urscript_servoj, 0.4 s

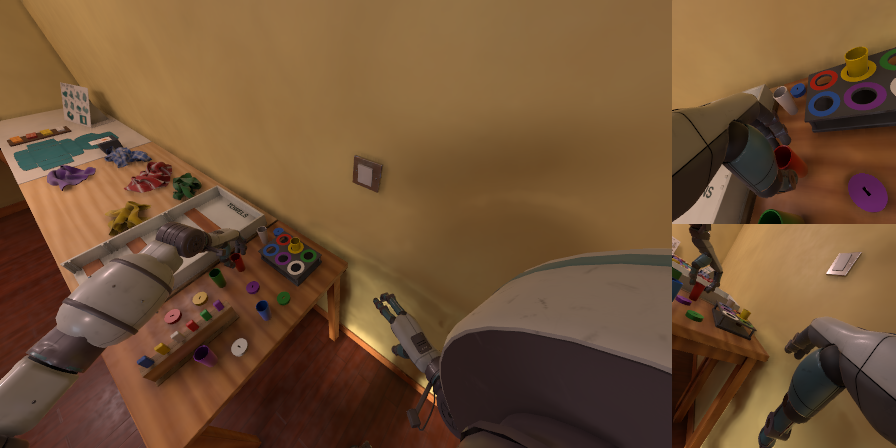R joints -46 -3 14 138 23 -8 -13, 279 -308 73, 57 -10 -82, 80 -14 58, 119, tips 21 -14 152, 30 130 154, 6 130 154. L joints 63 29 -63 86 49 -56 10, 758 11 75, -1 0 -100, -76 64 1, 42, tips 21 -28 153, 33 -89 154, 9 -91 154. Torso joints 540. Camera 135 -43 742, 61 -37 -70, -52 -85 0
servoj([-0.7945, -0.0510, 0.2495, 2.4169, 0.4078, -0.1462, -0.2235]) # right
rq_move(0) # right
set_thumb([0.021, -0.014, 0.152]) # right
set_index([0.030, 0.130, 0.154]) # right
set_middle([0.006, 0.130, 0.154]) # right
servoj([1.0969, 0.4994, -1.0965, 1.5050, 0.8604, -0.9732, 0.1766]) # left
rq_move(165) # left
set_thumb([0.021, -0.028, 0.153]) # left
set_index([0.033, -0.089, 0.154]) # left
set_middle([0.009, -0.091, 0.154]) # left
set_torso([0.540])

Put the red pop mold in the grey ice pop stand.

servoj([-0.7952, -0.0508, 0.2491, 2.4155, 0.4077, -0.1456, -0.2237]) # right
set_middle([0.006, 0.130, 0.155]) # right
servoj([1.0943, 0.4983, -1.1035, 1.4962, 0.8583, -0.9600, 0.1762]) # left
rq_move(188) # left
set_thumb([0.022, -0.032, 0.153]) # left
set_index([0.033, -0.082, 0.155]) # left
set_middle([0.009, -0.085, 0.154]) # left
